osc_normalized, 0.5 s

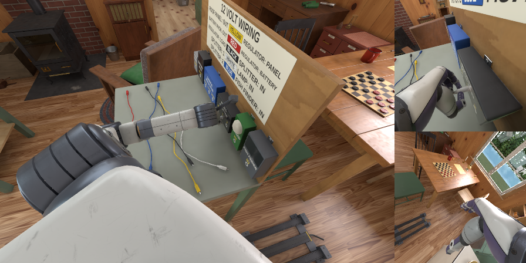R 429 -489 559, 0 0 -100, 100 0 0, 96, tips 15 -12 123, 21 106 124, 4 106 125, -13 107 122, -28 104 102. L 522 324 75, 41 -21 -88, -46 -89 0, 1, tips 17 -35 106, 19 -56 108, 6 -45 62, -10 -43 56, -22 -42 51. Base. Head 44 52. Camera 105 51 616, 44 43 -79, 69 -72 0

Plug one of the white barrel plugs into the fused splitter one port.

[0.000, 0.000, 0.000, 0.000, 0.000, 0.000, -1.00, 0.000, 0.000, 0.000, 0.000, 0.000, 0.000, 0.000, 0.000, 0.000, 0.000, 0.000, 0.000, 0.000, 0.000, 0.000, 0.012, -0.008, -0.002, 0.000, 0.000, 0.000, 0.83, -0.019, 0.176, 0.082, -0.032, -0.170, 0.085, 0.000, 0.003, 0.009, -0.002, 0.000, 0.006, 0.000, 0.000, 0.000, -0.001, 0.000, 0.001, 0.000, 0.000]
